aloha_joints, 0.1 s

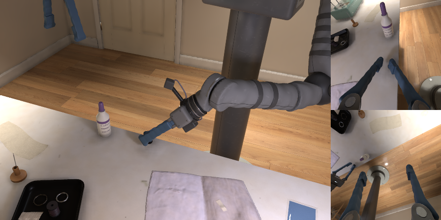R joints 90 53 -78 91 135 -127 88, 560 -344 288, 0 0 -100, -10 -100 0, 124. L joints 24 14 -41 93 -156 66 -65, 560 -64 27, 38 -64 -66, -92 -19 -34, 18. Camera 1079 330 607, -68 -43 -59, -55 84 1
[0.424, 0.240, -0.722, 1.629, -2.725, 1.150, -1.142, 0.15, 1.564, 0.934, -1.365, 1.588, 2.355, -2.212, 1.536, 1.00]

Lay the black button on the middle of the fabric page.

[0.399, 0.247, -0.731, 1.665, -2.751, 1.151, -1.119, 0.15, 1.564, 0.933, -1.365, 1.588, 2.354, -2.212, 1.536, 1.00]
